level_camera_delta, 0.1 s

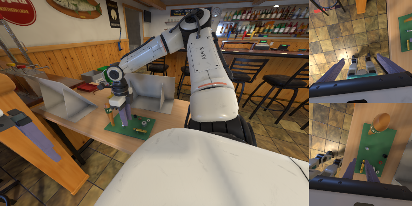R -143 385 397, 1 100 0, 24 0 97, 34. L -262 237 64, 0 100 0, 41 0 91, 128. Base. Head -66 34. Camera 1393, 0 57 82, 100 0 0

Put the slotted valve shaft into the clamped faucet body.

R500518500500500501496 L500500500 B500500500 E500500
